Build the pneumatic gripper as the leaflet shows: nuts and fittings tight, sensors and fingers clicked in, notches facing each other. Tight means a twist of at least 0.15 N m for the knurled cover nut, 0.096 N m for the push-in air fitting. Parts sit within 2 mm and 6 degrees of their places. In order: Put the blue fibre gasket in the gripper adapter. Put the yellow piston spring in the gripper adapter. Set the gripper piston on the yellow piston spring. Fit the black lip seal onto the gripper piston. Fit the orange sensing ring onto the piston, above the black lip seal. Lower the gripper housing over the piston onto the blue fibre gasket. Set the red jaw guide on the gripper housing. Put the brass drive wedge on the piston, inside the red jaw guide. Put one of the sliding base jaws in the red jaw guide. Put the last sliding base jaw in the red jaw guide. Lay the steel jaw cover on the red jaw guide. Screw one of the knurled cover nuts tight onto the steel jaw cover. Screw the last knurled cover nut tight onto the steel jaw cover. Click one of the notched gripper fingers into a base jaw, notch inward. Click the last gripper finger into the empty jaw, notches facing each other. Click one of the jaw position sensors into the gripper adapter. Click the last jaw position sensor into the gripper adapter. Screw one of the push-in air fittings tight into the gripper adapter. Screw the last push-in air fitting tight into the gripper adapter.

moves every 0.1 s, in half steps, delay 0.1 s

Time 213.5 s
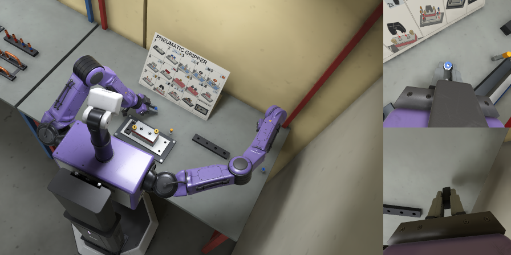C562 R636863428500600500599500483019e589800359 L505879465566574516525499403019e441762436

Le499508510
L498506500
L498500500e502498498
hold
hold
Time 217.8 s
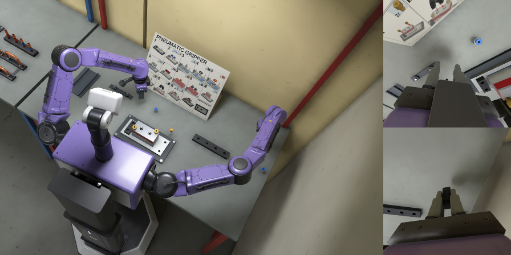C562 R636863428500600500599500483019e589800359 L482864480500600500525500403035e417766452

L356502587e392512510
L372502575e408516506
L401502559
L427500544
L457500526
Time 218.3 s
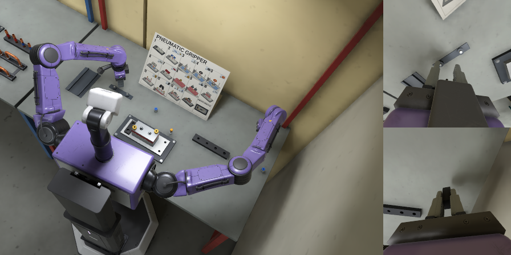C562 R636863428500600500599500483019e589800359 L457865495501600499525499403035e397769454

L477500513
L491500505
hold
hold
hold
B499500500
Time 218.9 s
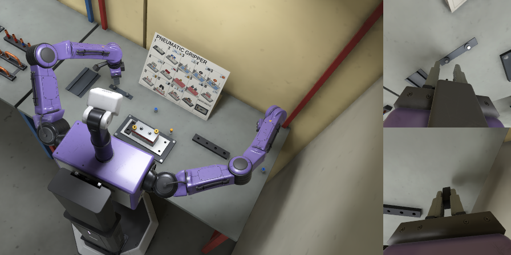C562 R636863428500600500599500483019e589800359 L453865498500600500525500403035e394769454

B491500500
B478500500
B469500496
B472501490
B485501490
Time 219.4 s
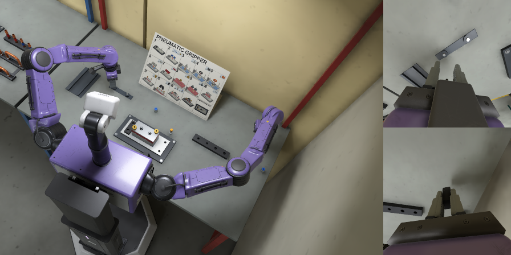C562 R632863425500600499599500485019e586800355 L447865492500600499527499404035e389769446

hold
hold
hold
hold
hold
